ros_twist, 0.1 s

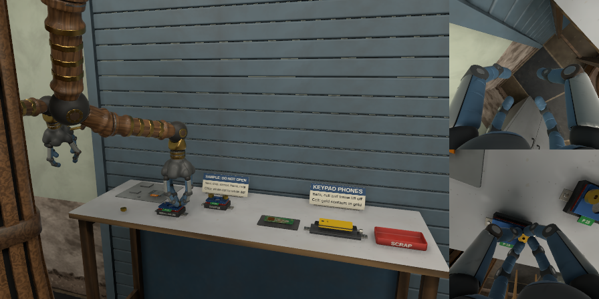R 526 -56 51, 0 0 -100, -7 -100 0, 15, tips 0 -19 178, 17 -6 178, 7 16 178, -18 7 178. L 349 534 169, 30 34 -89, 43 -88 -19, 80, tips 0 50 179, 50 0 179, 0 -49 179, -50 0 178. Base. Camera -328 -1056 571, 73 65 -23, 66 -75 0

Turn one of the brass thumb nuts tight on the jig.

right_twist: {linear: {x: -0.003, y: 0.002, z: -0.003}, angular: {x: 0.02, y: 0.04, z: -1.02}}
right_gripper: {position: 0.000}
right_thumb: {thumb_x: 0.000, thumb_y: 0.000, thumb_z: 0.000}
right_index: {index_x: 0.003, index_y: 0.013, index_z: 0.003}
right_middle: {middle_x: -0.014, middle_y: 0.001, middle_z: 0.004}
right_ring: {ring_x: 0.004, ring_y: -0.013, ring_z: 0.000}
left_twist: {linear: {x: 0.000, y: 0.000, z: 0.000}, angular: {x: 0.00, y: 0.00, z: 0.00}}
left_gripper: {position: 0.080}
left_thumb: {thumb_x: 0.000, thumb_y: 0.000, thumb_z: 0.000}
left_index: {index_x: 0.000, index_y: 0.000, index_z: 0.000}
left_middle: {middle_x: 0.000, middle_y: 0.000, middle_z: 0.000}
left_ring: {ring_x: 0.000, ring_y: 0.000, ring_z: 0.000}
cmd_vel: {linear: {x: 0.000, y: 0.000}, angular: {z: 0.00}}
